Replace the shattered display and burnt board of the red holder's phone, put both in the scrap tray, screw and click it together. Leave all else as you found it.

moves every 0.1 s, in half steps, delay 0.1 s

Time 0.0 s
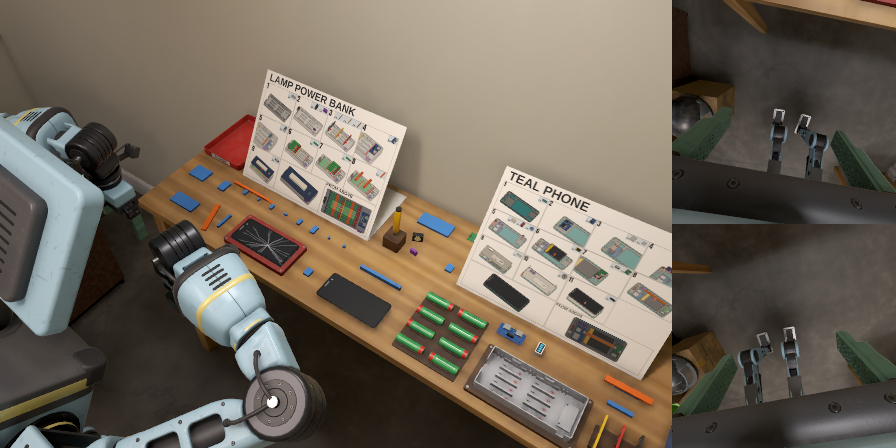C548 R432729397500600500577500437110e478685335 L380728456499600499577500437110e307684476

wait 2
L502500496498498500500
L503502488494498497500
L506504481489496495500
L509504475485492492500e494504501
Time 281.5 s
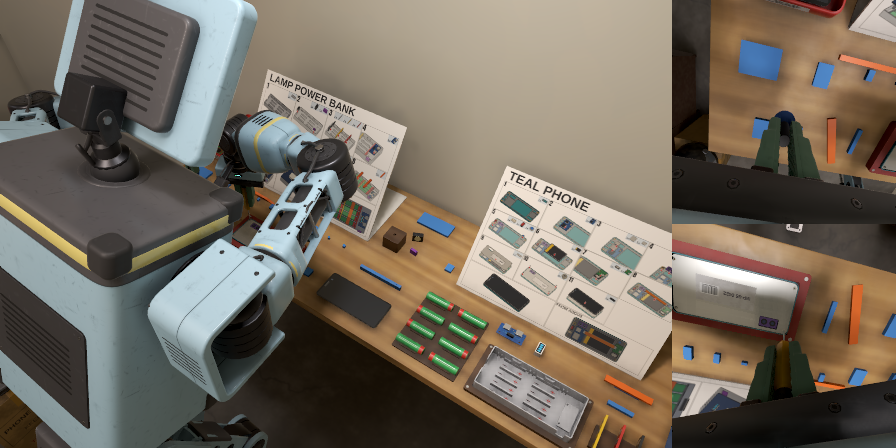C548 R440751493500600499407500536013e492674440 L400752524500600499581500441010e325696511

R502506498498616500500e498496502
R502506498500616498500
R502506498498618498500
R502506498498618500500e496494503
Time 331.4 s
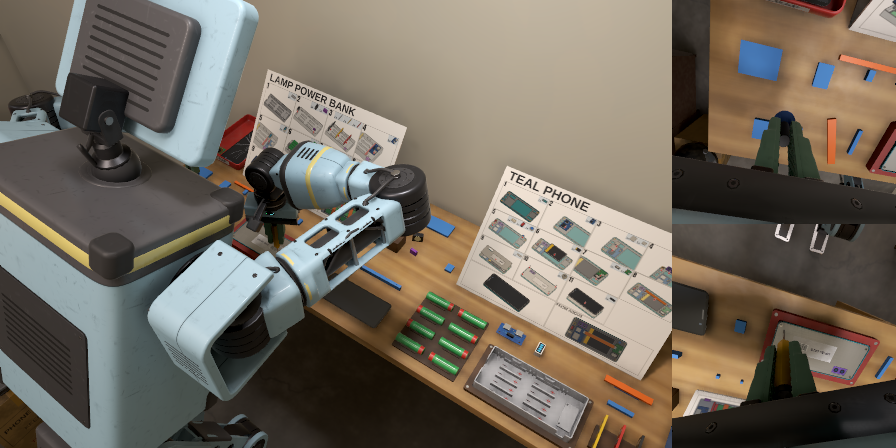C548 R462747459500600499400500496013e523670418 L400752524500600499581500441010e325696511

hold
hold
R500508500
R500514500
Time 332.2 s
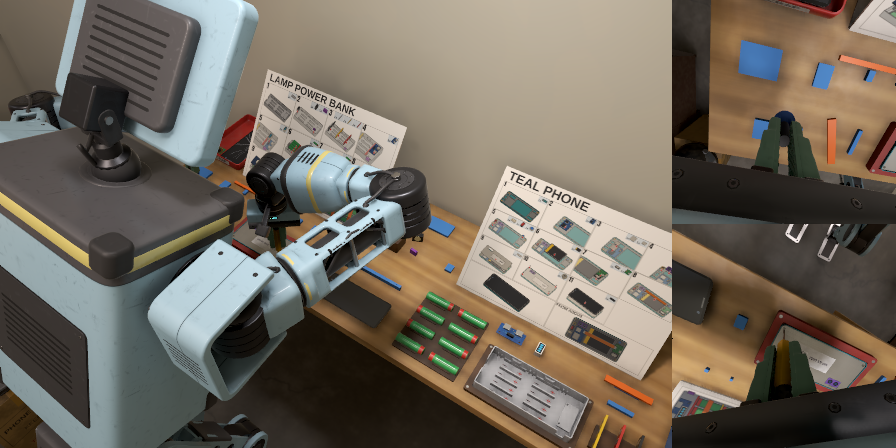C548 R462749459501600500400501492013e523672418 L400752524500600499581500441010e325696511

R502504500500548502500
R500504500500592500500e500508500
R502504500500612500500
R502504500500616500500
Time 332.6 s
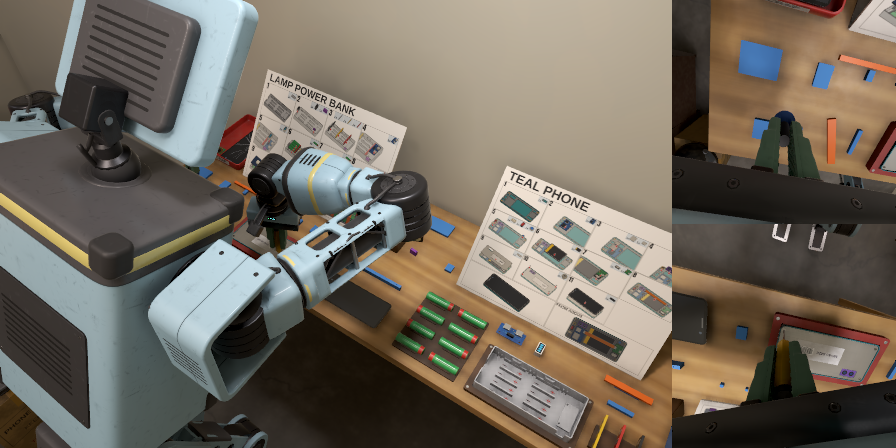C548 R462750459501600499407501536013e524674417 L400752524500600499581500441010e325696511

R502504500498616500500e500510498
R502504500498616500500
R502504500498616500500
R500504498498618498500e500512500
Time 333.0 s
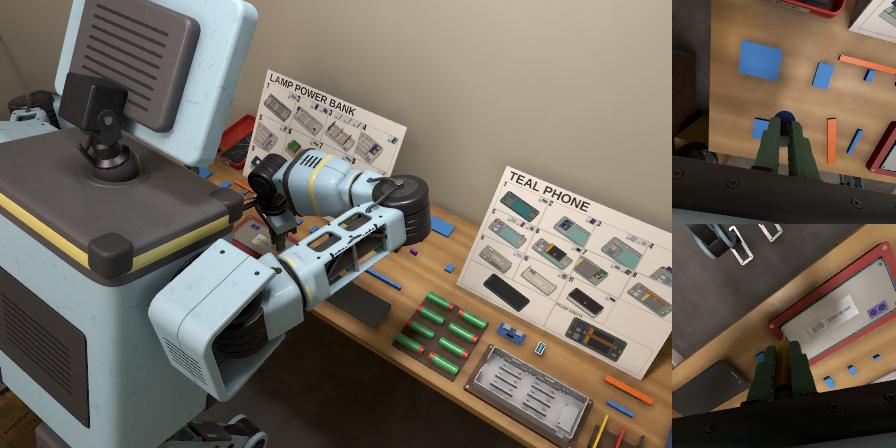C548 R462750459500600499456501590013e524675417 L400752524500600499581500441010e325696511

R500504498498616498500
R502504498498616500500
R500504498498616500500e502512498
R500504498498616500500
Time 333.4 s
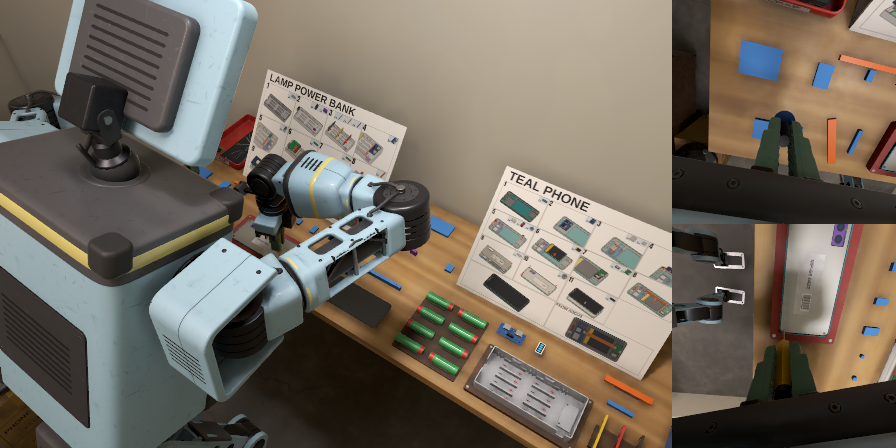C548 R462750459500600500539500592013e524678416 L400752524500600499581500441010e325696511

R500504498498616500500
R498504498498616500500e500514498
R498504498498616500500
R500504498498616502500
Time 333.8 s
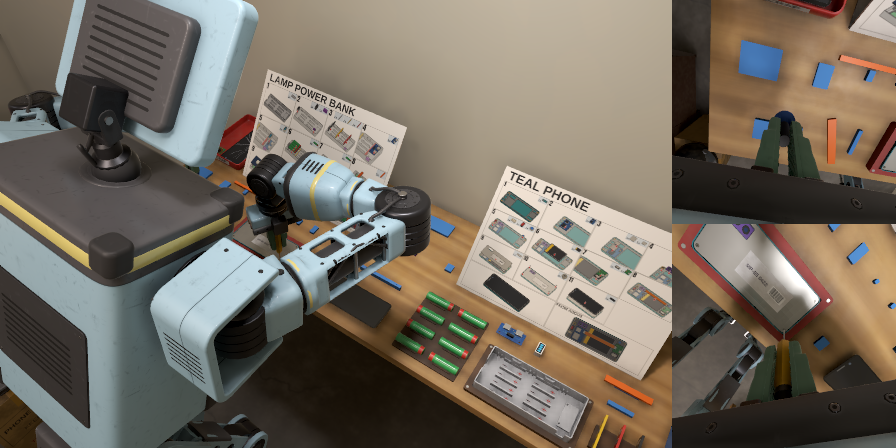C548 R462750459501600500598499520013e524681416 L400752524500600499581500441010e325696511

R500504498498618502500e501518494
R500504498498618502500
R500504500498616502500
R500504500498616502500e500518498
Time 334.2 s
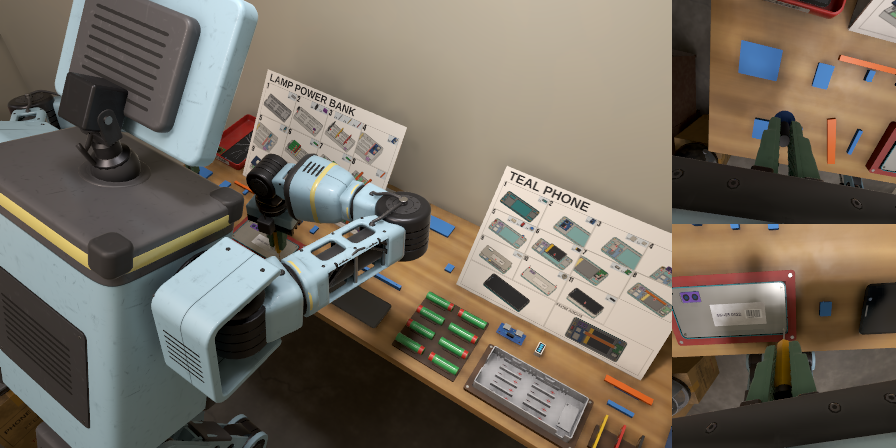C548 R462750459501600500585499448013e524684415 L400752524500600499581500441010e325696511

R498504498500616500500
R498504500500608500500
R500504500500568502500
R502504500500526502500
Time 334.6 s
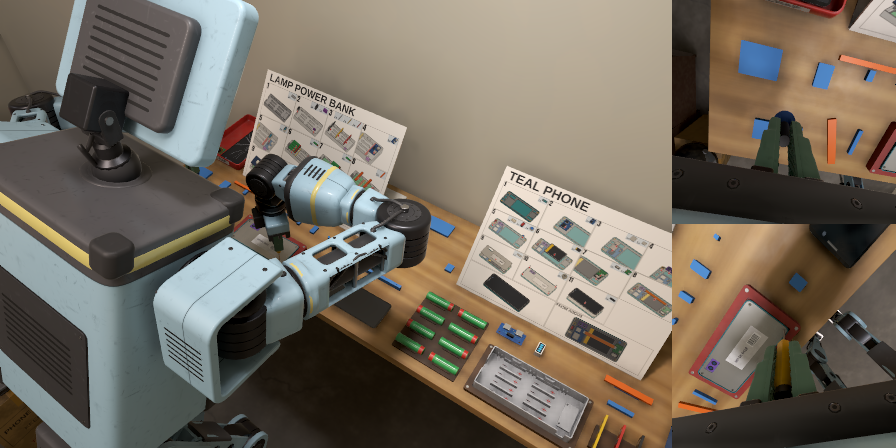C548 R462750459501600499513499401013e524689414 L400752524500600499581500441010e325696511

R500504500500506500500
hold
hold
R500500500
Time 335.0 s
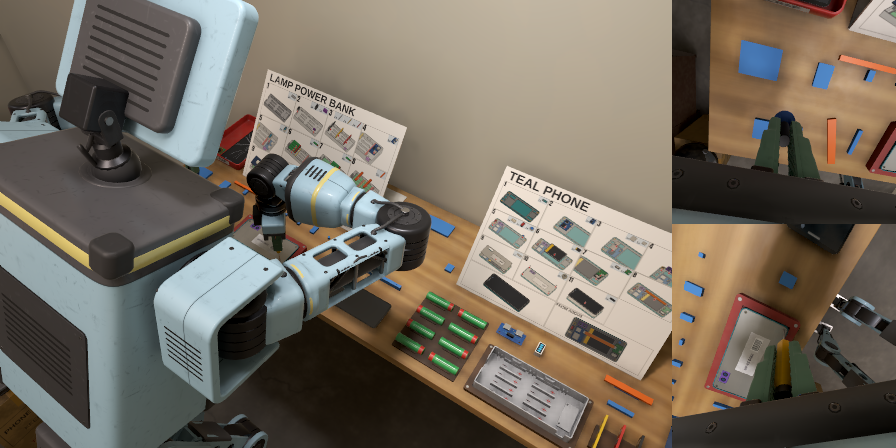C548 R462750459501600499507499400013e524689414 L400752524500600499581500441010e325696511

R500496500500492500500
R500494500500452500500e502482502
R500496500500410500500
R500498498502390500500
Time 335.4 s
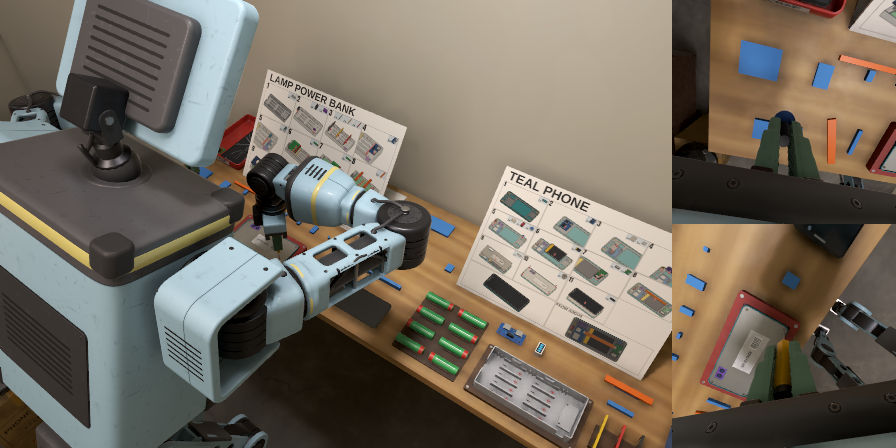C548 R462749459501600499531499405013e524686415 L400752525500600499581500441010e325696511

R500500498502386500500e502482502
R500500500500384500500
R500500500500384500500
R500500500500386500500e499484504
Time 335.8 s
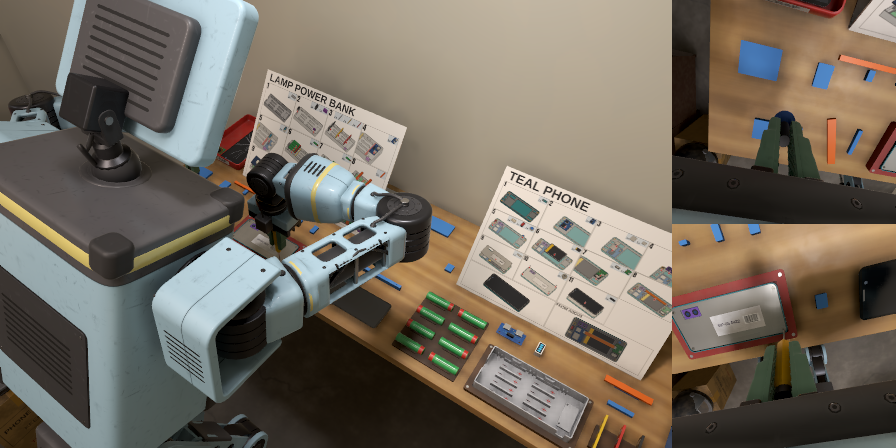C548 R462749459501600499592499461013e525683415 L400752524500600499581500441010e325696511

R500500498502386498500
R502500498502386500500
R500500500500386500500e500484502
R502500502500384500500
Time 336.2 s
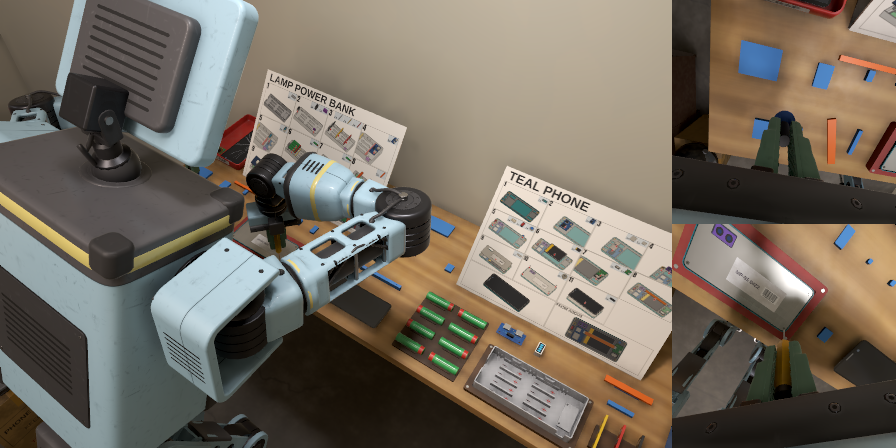C548 R462749458500600500590500543013e525680416 L400752524500600499581500441010e325696511

R498500502500384498500
R500500500502384500500e499486504
R500498500502384500500
R502500500500384500500
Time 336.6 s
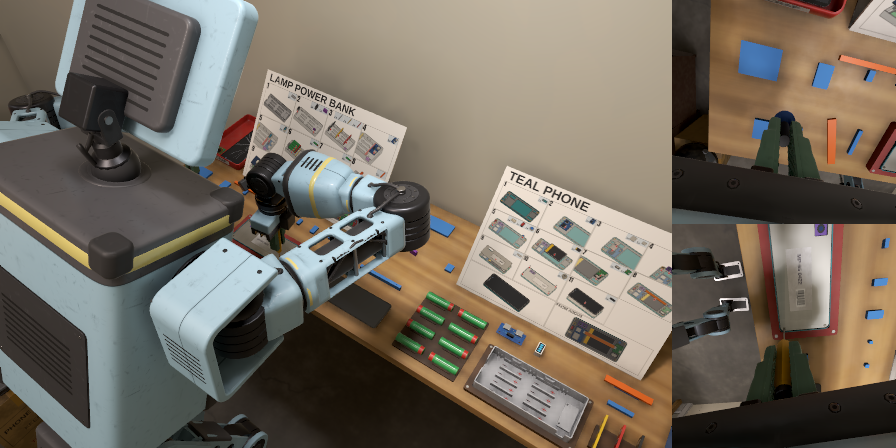C548 R462749459501600499527500596013e524677416 L400752524500600499581500441010e325696511

R500498500502384500500e496486503
R500500500502386500500
R500500500502384500500
R500500502500384500500
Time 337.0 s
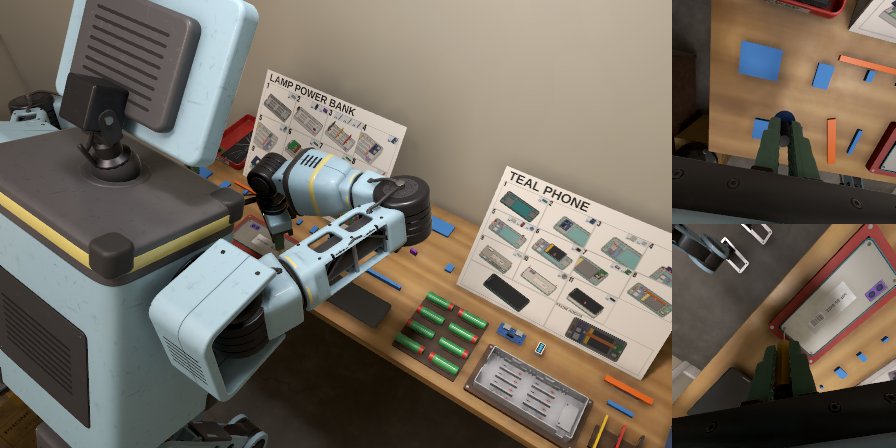C548 R462749459501600500454501589013e524675417 L400752525500600499581500441010e325696511

R500498502502384498500e495486505
R498500500502386498500
R498502502500392500500
R500506500500432500500
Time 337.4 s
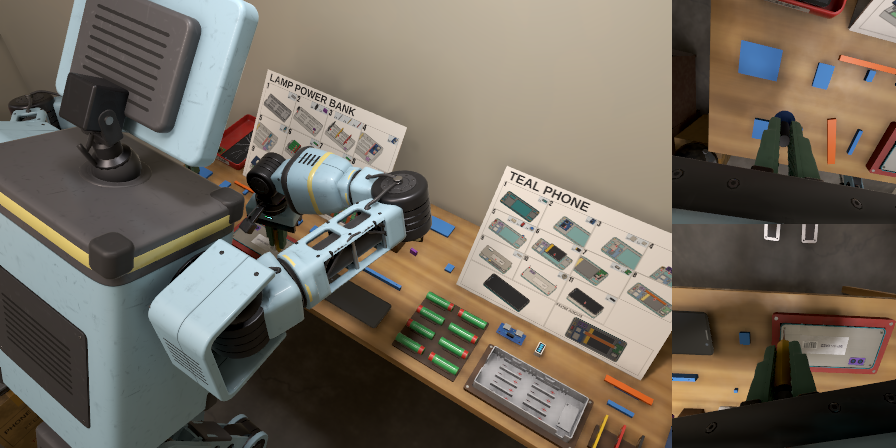C548 R462749459501600500401501513013e523673418 L400752524500600499581500441010e325696511

R502508500500482500500
R500506498500544500500e500502500
R502506500500592500500
R502504500500612500500
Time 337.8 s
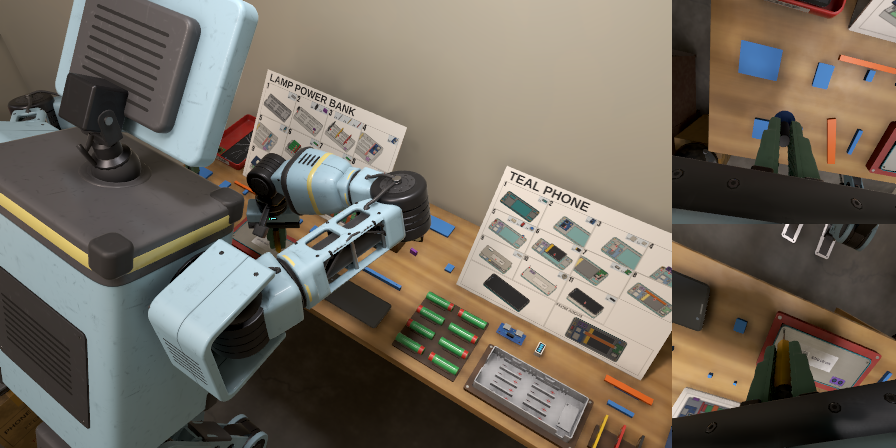C548 R462750459501600499401501516013e523674418 L400752524500600499581500441010e325696511

R502504500500616502500e502512496
R502504498500616500500
R502504500498616500500
R502504498498618500500e500512498
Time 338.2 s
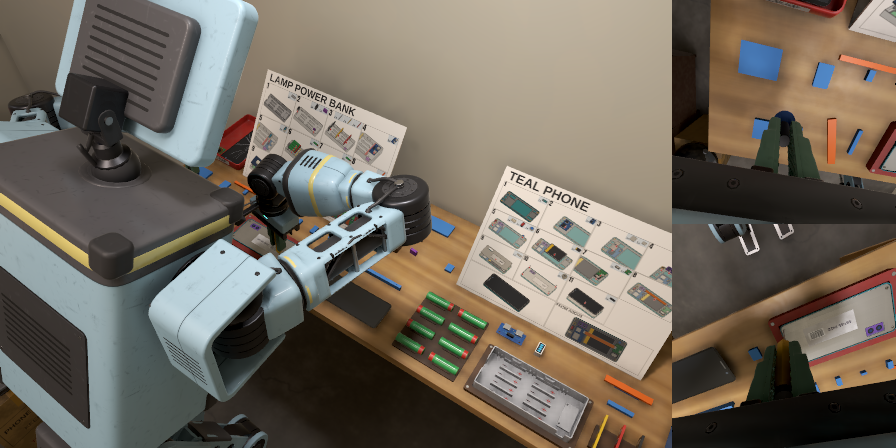C548 R462750459500600500447500585013e524676417 L400752524500600499581500441010e325696511

R502504498498618500500
R502504498498618500500
R500504498498616500500
R500504498498618500500e500512500
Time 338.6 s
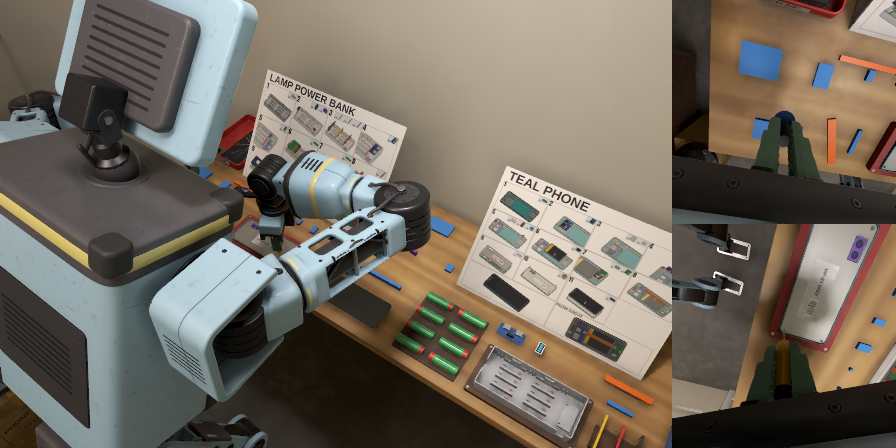C548 R462750459500600500529500596013e524679416 L400752524500600499581500441010e325696511

R500504498498618500500
R500504498498616502500
R500504498498616502500e501516496
R500504498498618502500
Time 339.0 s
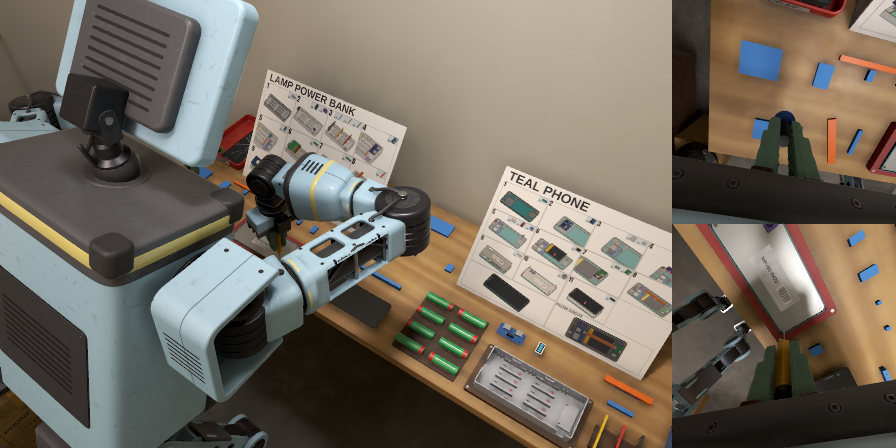C548 R462750459501600501591499540013e525682415 L400752524500600499581500441010e325696511

R500504498496616501500
R498504498498618502500e498518498
R500504498498618502500
R500504500498616502500
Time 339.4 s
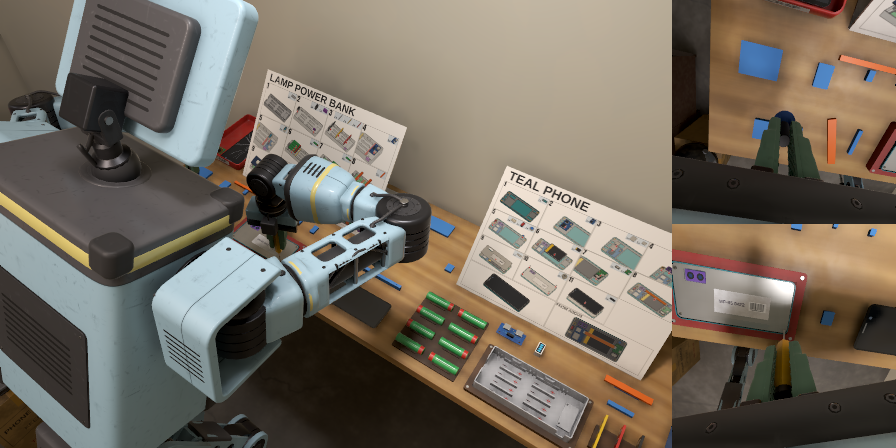C548 R462750459501600500590499457013e524685415 L400752524500600499581500441010e325696511

R500504500498618502500e499520496
R498504500498618500500
R498504500500610500500
R500504500500568502500
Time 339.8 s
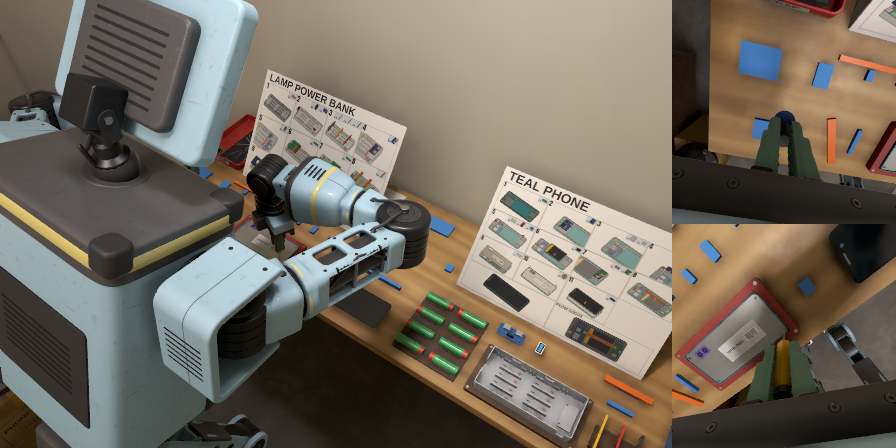C548 R462750459502600499527499404013e524690414 L400752524500600499581500441010e325696511

R500504500500526502500
R500504500
hold
hold
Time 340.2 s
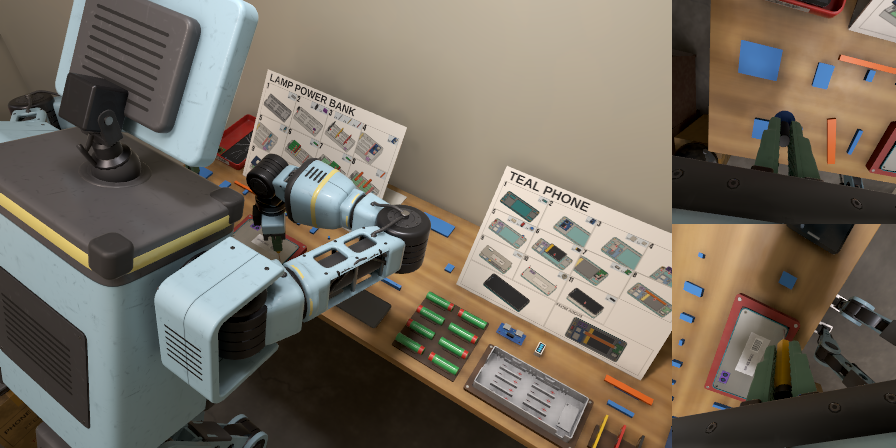C548 R462750459501600499507499400013e524690414 L400752524500600499581500441010e325696511

R500500500
R500496500500492500500
R500494500500452500500e502482502
R498496500500410500500
R498498500500388500500
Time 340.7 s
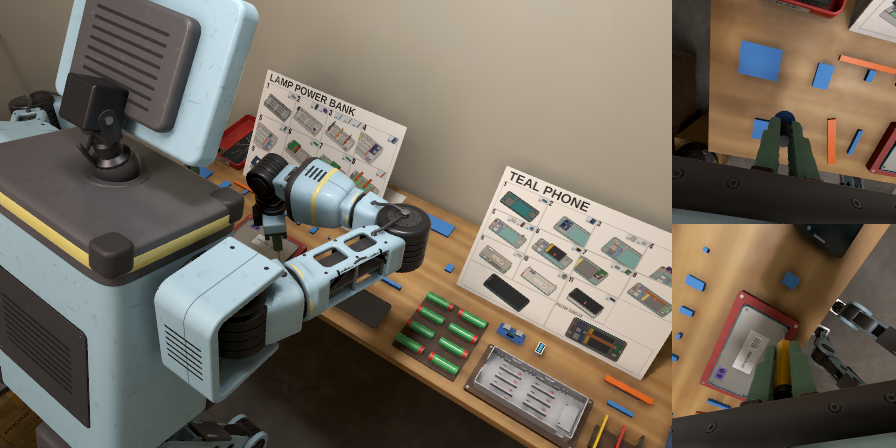C548 R462749459501600499521499402013e524689414 L400752525500600499581500441010e325696511

R500500498500386500500e504482502
R502498498502386500500
R502500498500384500500
R502500498500384500500e499482504
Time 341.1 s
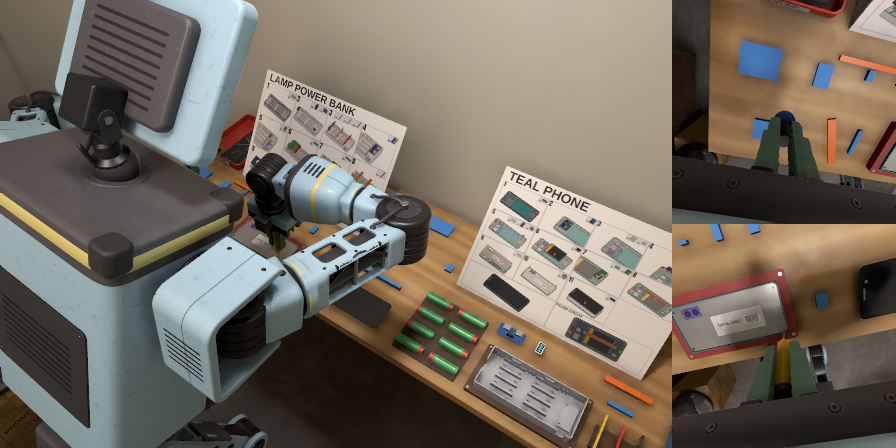C548 R462749459500600500592500460013e525685415 L400752524500600499581500441010e325696511

R500500498500384498500
R500500500500386498500
R500500500500384498500e499484506
R502500500500384500500
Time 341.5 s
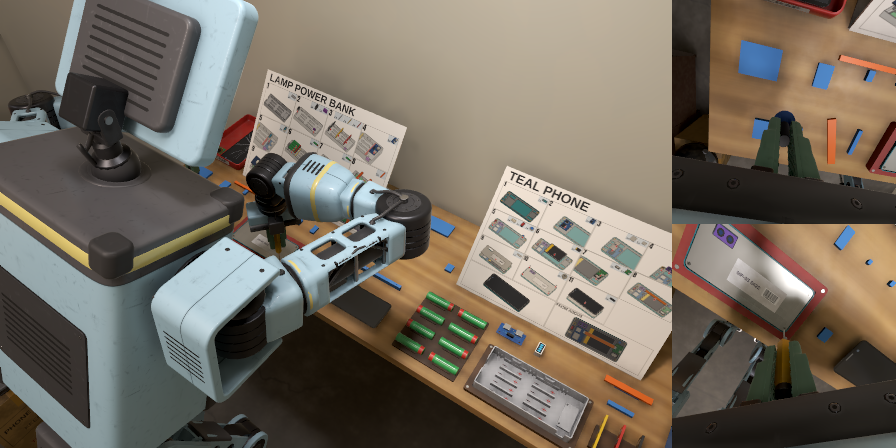C548 R462749458501600500594499533013e524682415 L400752524500600499581500441010e325696511

R502500500500386500500
R502500500500384498500e500482502
R502500500502384498500
R502500502500386498500
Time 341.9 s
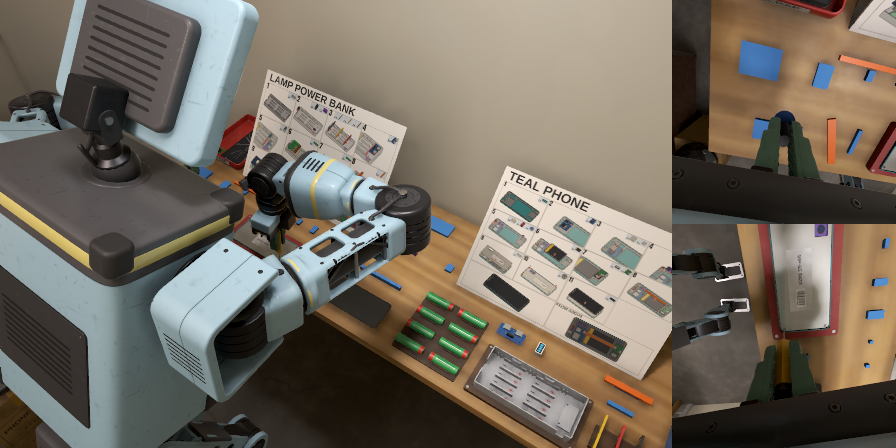C548 R462749459500600499526500596013e524678416 L400752525500600499581500441010e325696511

R500500500500386498500e497486506
R500500500502384498500
R500500500502384500500
R500500502500384500500e498486504
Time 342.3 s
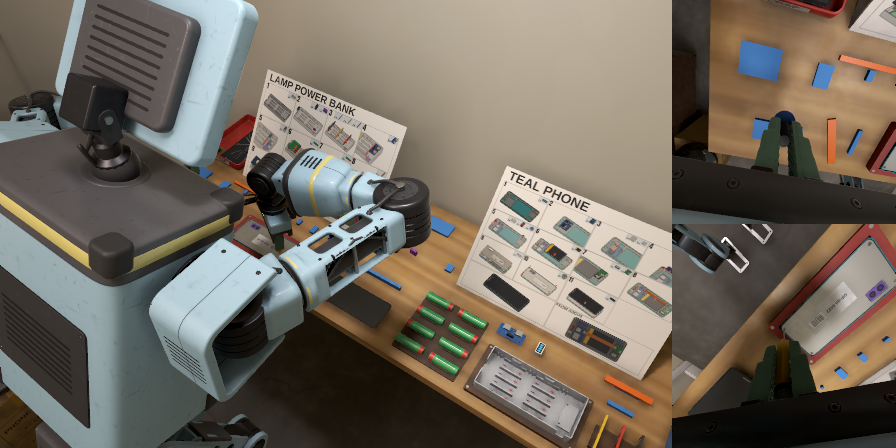C548 R462749459501600500445501583013e524676417 L400752524500600499581500441010e325696511

R500500502500384500500
R500500502502384500500
R500500502502392500500
R500504502502432500500e498494502
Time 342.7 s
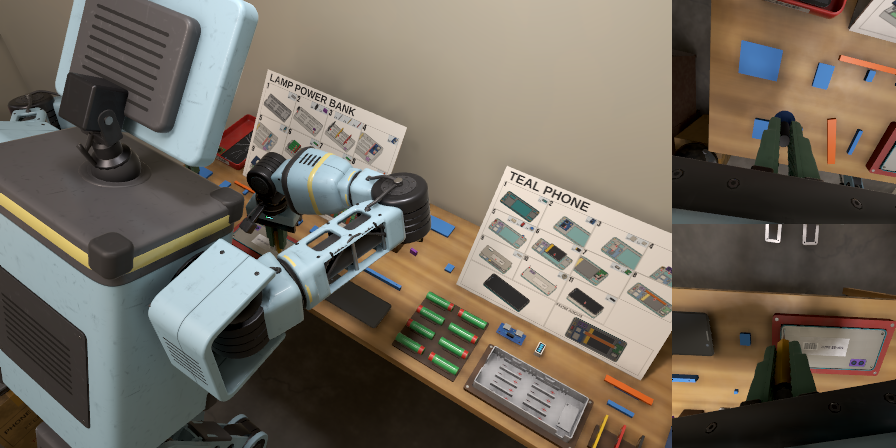C548 R462749459501600499401501513013e524674417 L400752524500600499581500441010e325696511

R500508500502484500500
R500508498502544500500
R502508500500590500500
R502508500498612500500e502512498
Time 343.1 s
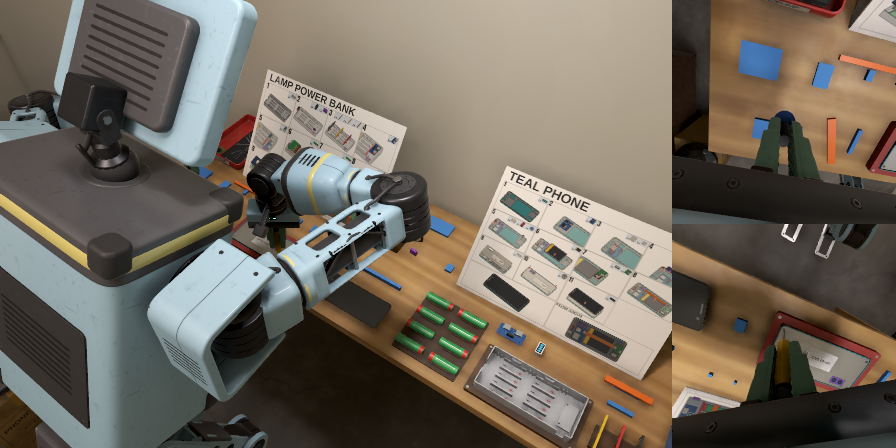C548 R462749459501600500401501516013e524675417 L400752524500600499581500441010e325696511

R502508500498618500500e502510498
R502508498500618500500e502514498
R502508498500618500500e502516496
R502508498498618500500e500516498
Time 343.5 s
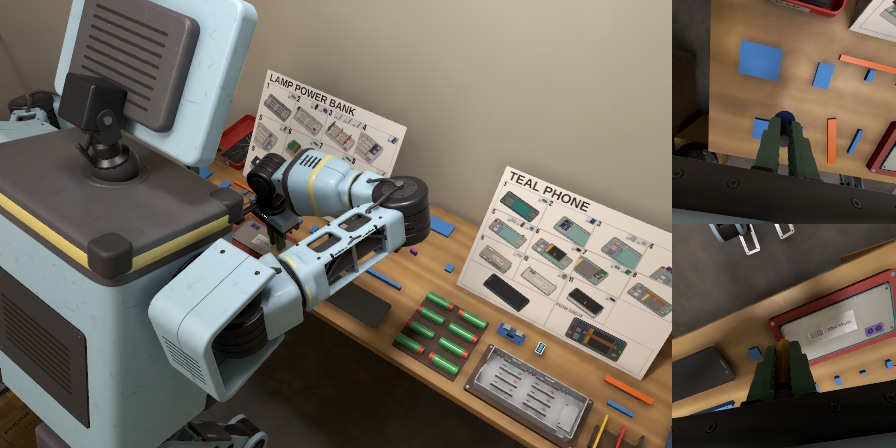C548 R462749459500600500438501578013e524676417 L400752524500600499581500441010e325696511

R502508498498618500500e500516498
R502508498498618500500e500518498
R502508498498618500500e500518498
R501508496498620500500e500518498
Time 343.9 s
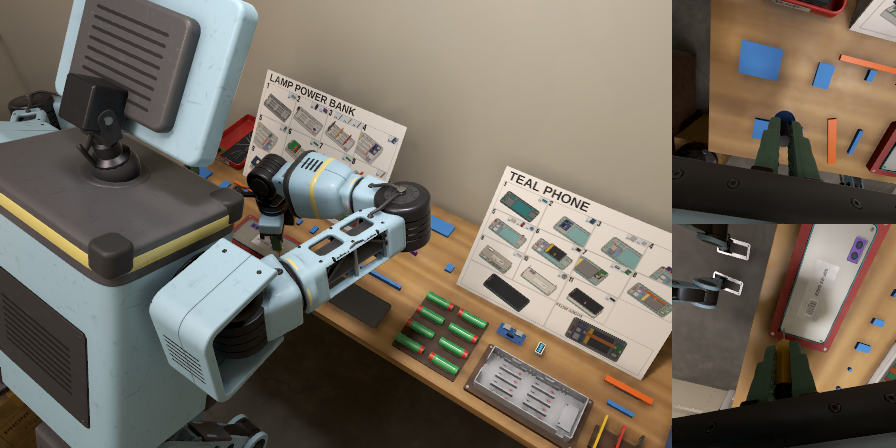C548 R462749459501600500529499596013e524679416 L400752524500600499581500441010e325696511

R501508496498618500500e500520498
R502508496498616502500e501520496
R500508498496618501500e499520496
R500508498496620501500e498522498
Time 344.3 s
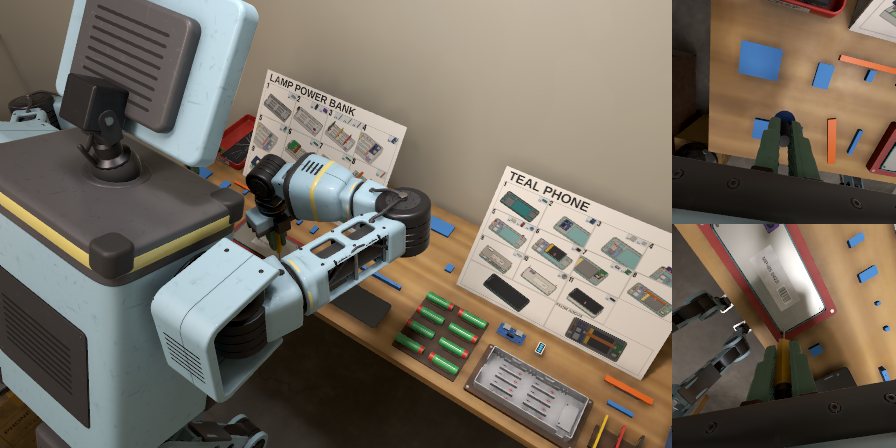C548 R462749459501600501591499541013e525683415 L400752524500600499581500441010e325696511

R501508496498618502500e498522498
R501508496498616502500e501522494
R501508496498618502500e499522496
R500508498498618502500e497524496
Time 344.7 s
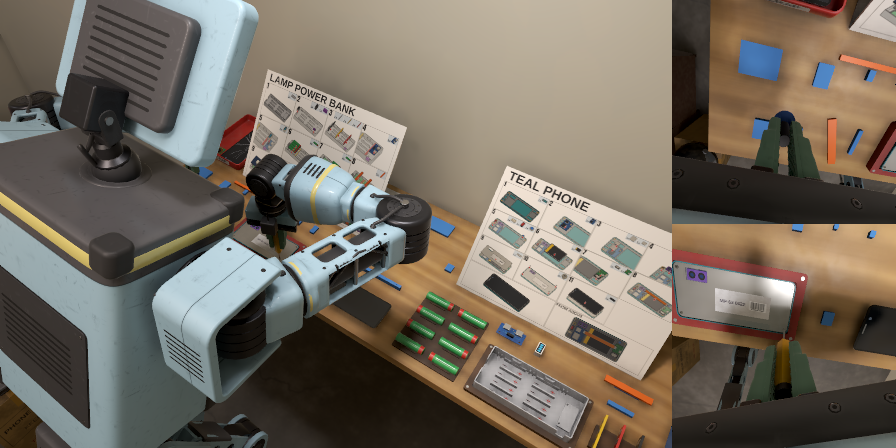C548 R462749459501600501591499458013e524686415 L400752525500600499581500441010e325696511

R500508498498618502500e497526496
R500508498498618502500e497524496
R500508500498610502500e499524496
R500508500498570502500e499516496
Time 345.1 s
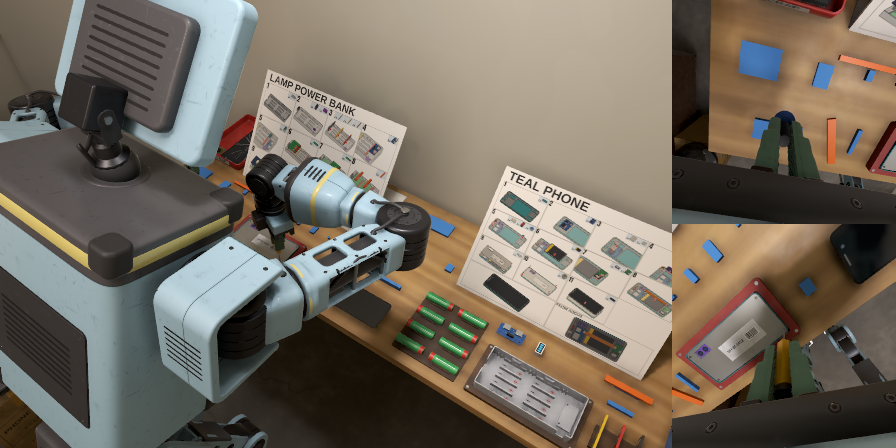C548 R462749459501600500538500407013e524689414 L400752524500600499581500441010e325696511

R500508498500528502500
hold
hold
R500500498
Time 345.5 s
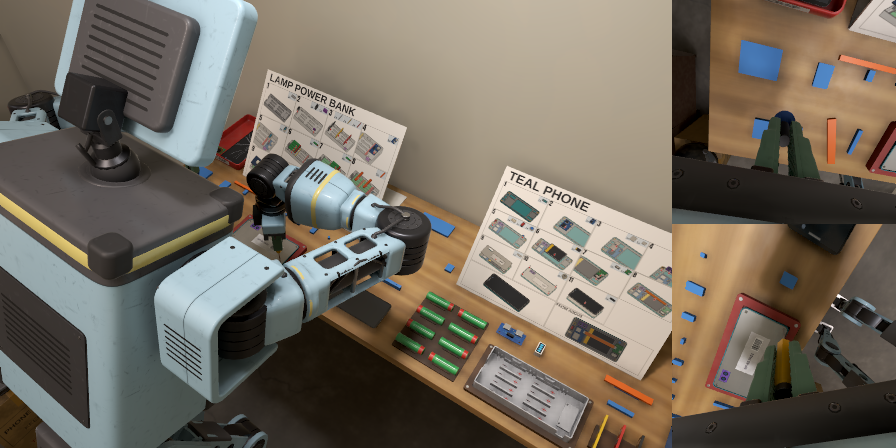C548 R462749459501600500508500400013e524691413 L400752524500600499581500441010e325696511

R500496500498494500500
R500494500500454500500
R498496500500410500500
R500498498500390500500e501480506
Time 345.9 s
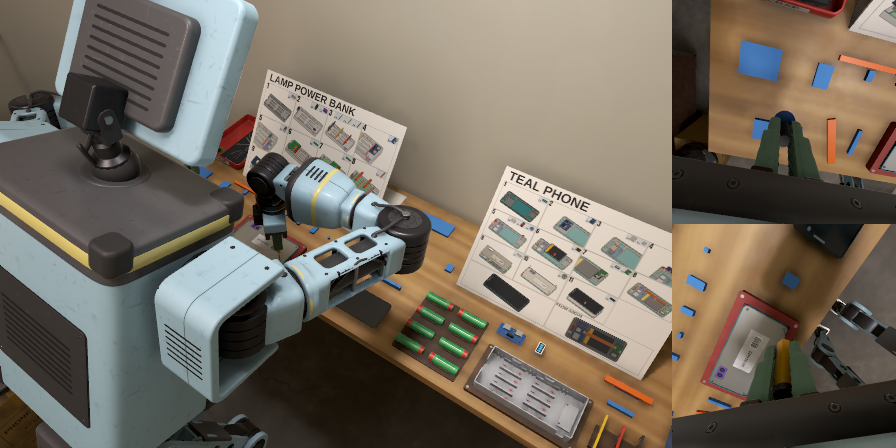C548 R462749459500600500531500405013e524689414 L400752524500600499581500441010e325696511

R500500500500386500500
R500500500500384500500
R500500498502386500500e499480504
R500500498502384500500
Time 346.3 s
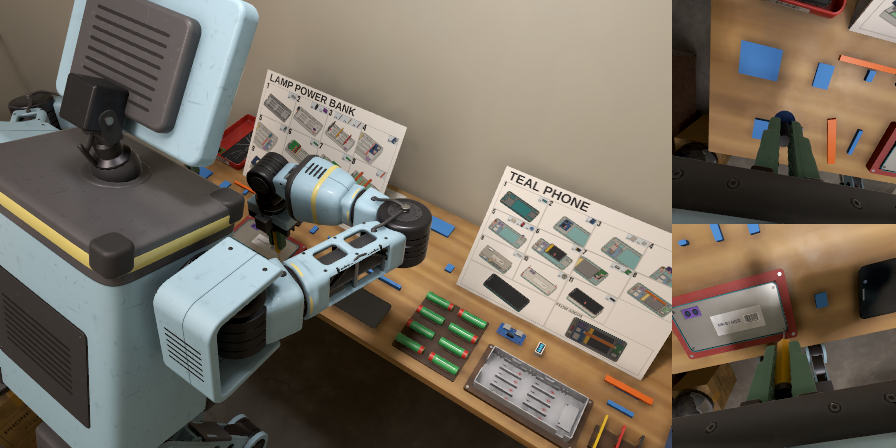C548 R462749459501600499592499460013e525685415 L400752525500600499581500441010e325696511

R500500500500384500500
R500500500500384498500
R500500500502384498500e499480504
R500500500502384500500
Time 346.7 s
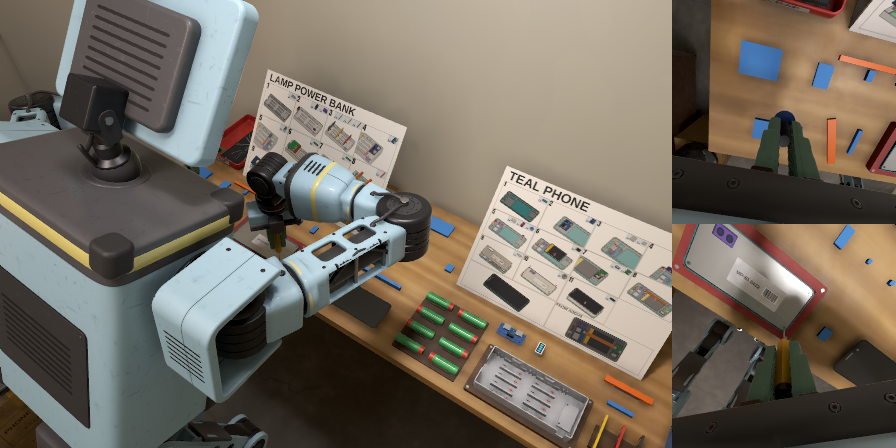C548 R462749458501600499594499533013e525683415 L400752524500600499581500441010e325696511

R502500500500384500500
R502500500500386500500
R500498502500386500500e499482504
R500500502500384500500
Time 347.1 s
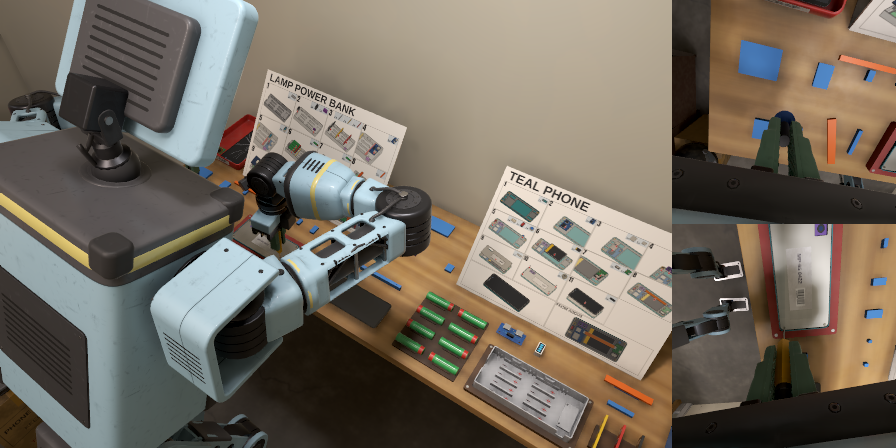C548 R462749459501600499527501596013e524679416 L400752524500600499581500441010e325696511

R502500500502384500500
R500500500502384500500e500486502
R500500500502386500500
R500500500502386500500
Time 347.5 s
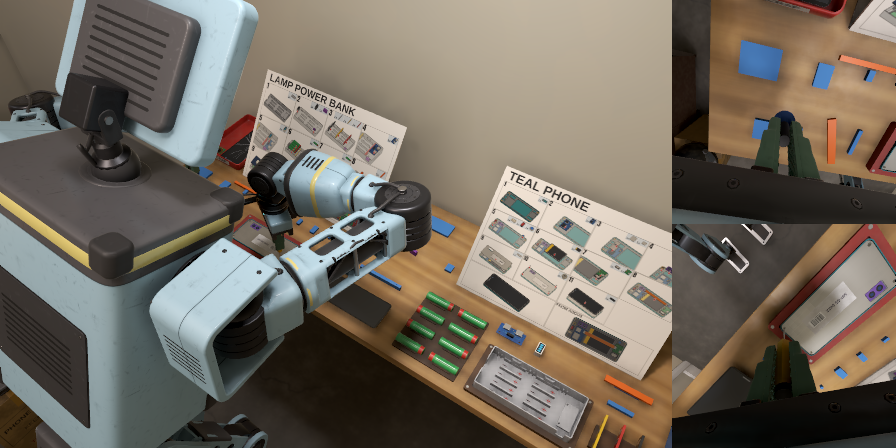C548 R462749459501600499444501583013e524676416 L401752524500600499581500441010e325696511

R500500500502384500500
R498500502500384498500e495484507
R498500502500392498500
R500504502500434500500
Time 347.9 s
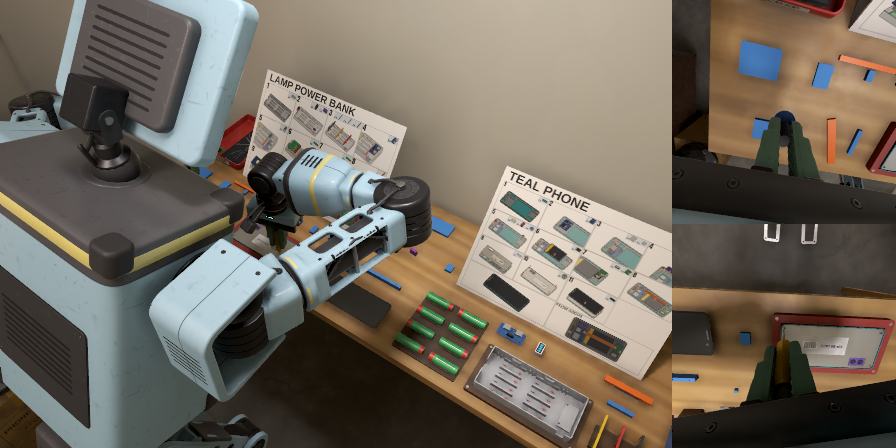C548 R462749459501600499401501513013e524674418 L400752524500600499581500441010e325696511

R500508500500484502500
R500508498500544500500
R502506500500590500500
R502504500500612500500e502510496
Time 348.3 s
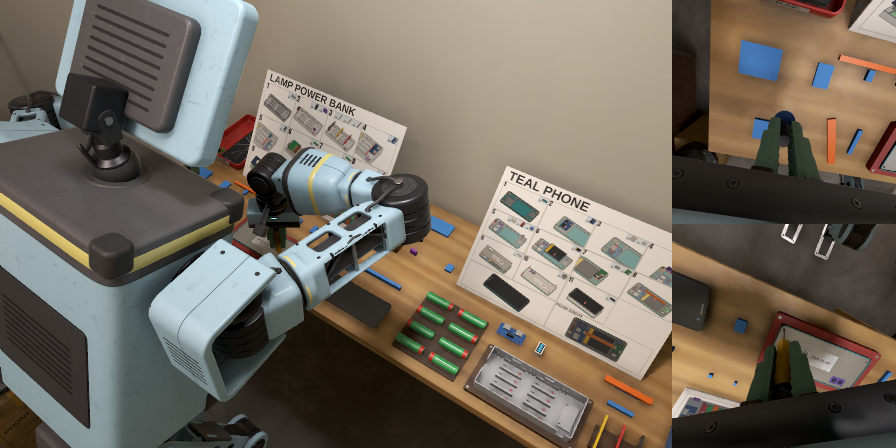C548 R462749459501600499401501516013e524676417 L400752524500600499581500441010e325696511

R502504500500616500500
R502504498500616500500
R502504500498618500500e500512498
R502504498498618500500
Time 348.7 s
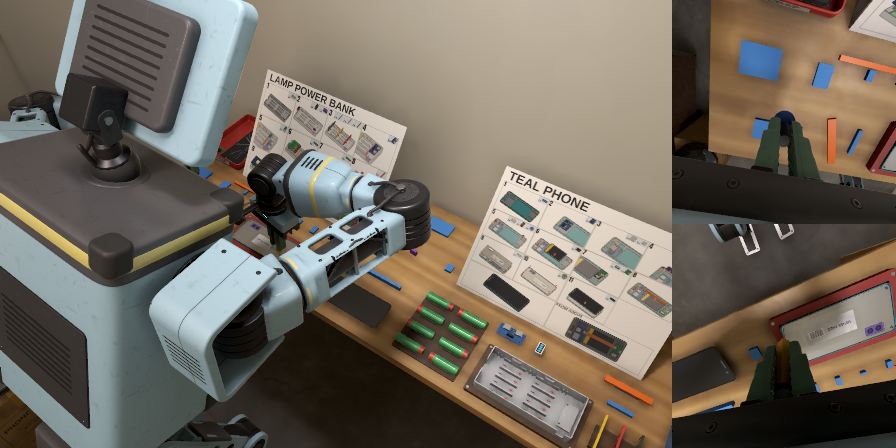C548 R462749459500600500447500585013e525678416 L400752524500600499581500441010e325696511

R500504498498618498500
R502504498498616500500
R500504498498618500500e500512498
R500504498498618500500
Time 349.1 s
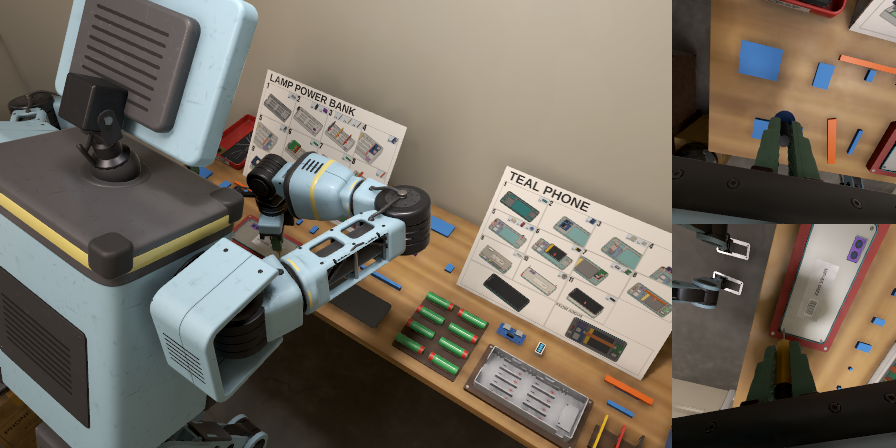C548 R462749459500600500529500596013e525681415 L400752524500600499581500441010e325696511

R501504496498618500500
R501504496498616502500e500516498
R500504498496616501500
R500504498496618501500
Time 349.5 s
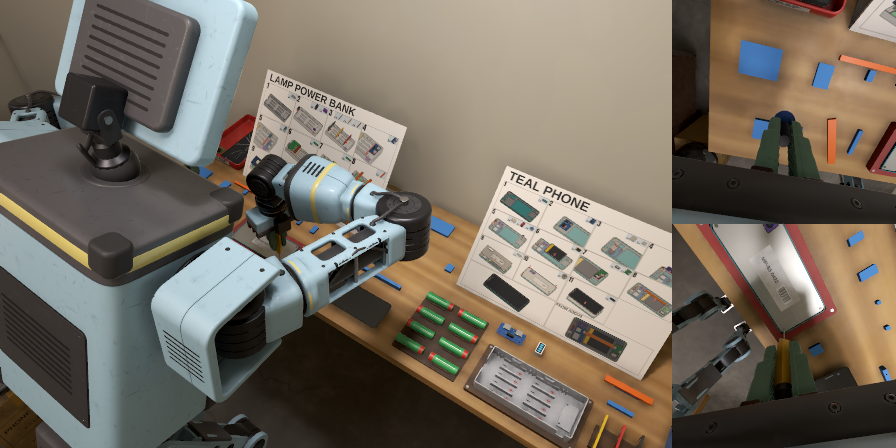C548 R462749459501600501591499541013e525684415 L400752524500600499581500441010e325696511

R501504496498618502500
R500504498498616502500e499518496
R500504498498616502500
R498504498498616500500
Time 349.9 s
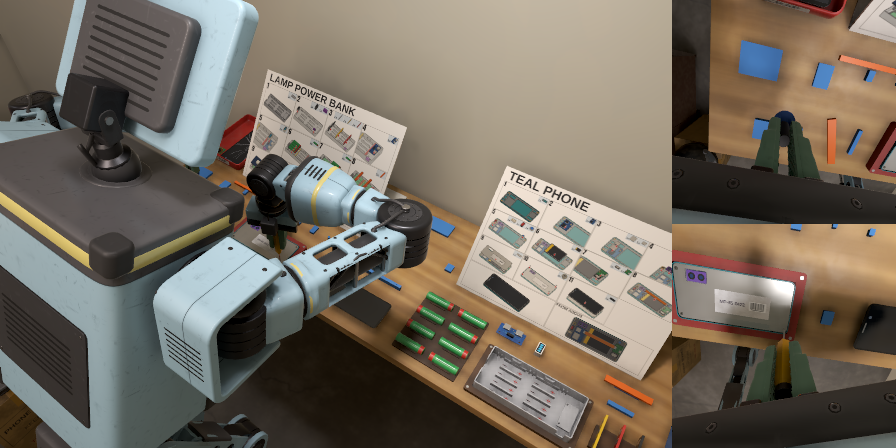C548 R462749459501600500594500467013e525687414 L400752524500600499581500441010e325696511

R498504498498618500500e496520498
R500504500498618502500
R500504500498610502500
R500504500500568502500
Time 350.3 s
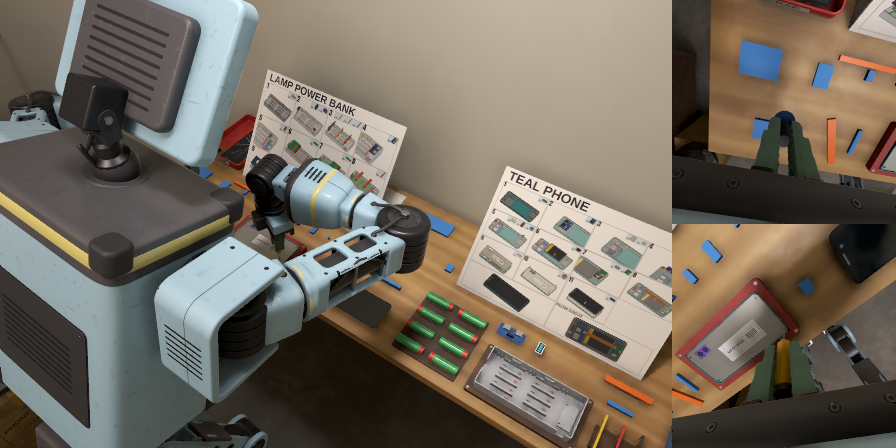C548 R462749459501600500537499407013e524691414 L400752524500600499581500441010e325696511

R498504500500526500500
hold
hold
R500498500
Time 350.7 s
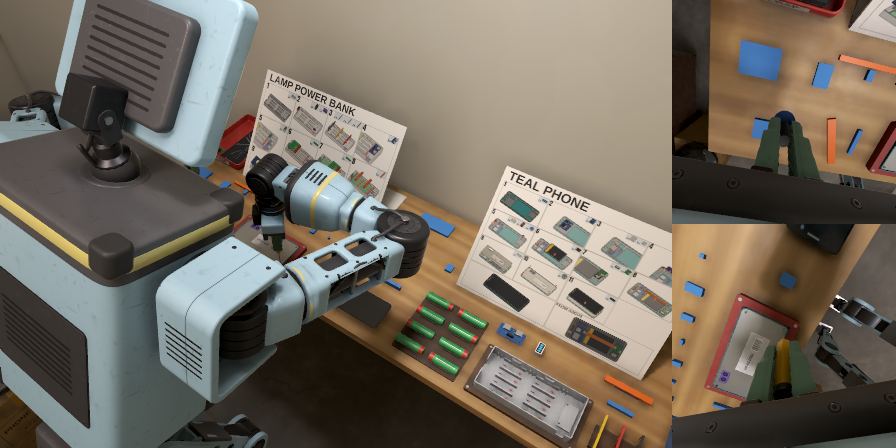C548 R462749459502600499507499400013e523693413 L400752524500600499581500441010e325696511

R500494500500492502500
R500494500500454502500e504482501
R498498500500410500500
R500500498502390500500
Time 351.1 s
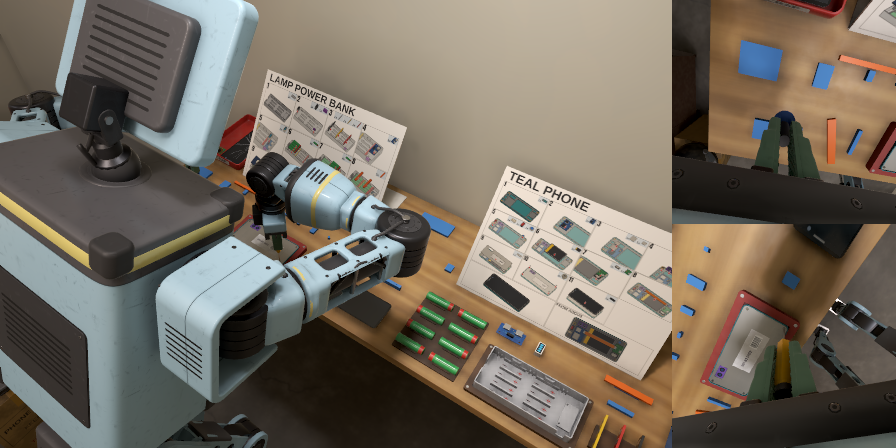C548 R462749459501600499530499405013e524690414 L400752525500600499581500441010e325696511

R500500498500384500500
R500498500500384500500e503476504
R500500500500386500500
R500500498502386500500
